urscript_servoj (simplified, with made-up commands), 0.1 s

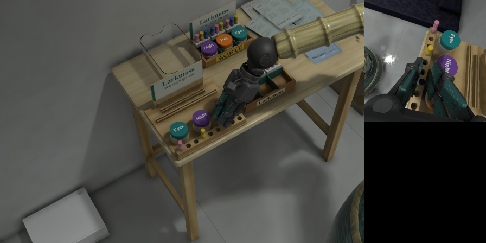R joints 102 26 74 109 -67 -44 -28, 633 167 87, -10 57 -82, 98 17 0, 20. Torso joints 442. Camera -190 521 1324, 56 -16 -81, -35 -93 -6
servoj([1.7817, 0.4563, 1.2962, 1.9014, -1.1643, -0.7753, -0.4843])
rq_move(209)
set_torso([0.442])

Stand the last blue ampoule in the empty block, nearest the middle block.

servoj([1.7820, 0.4562, 1.2954, 1.9027, -1.1645, -0.7738, -0.4834])
rq_move(236)
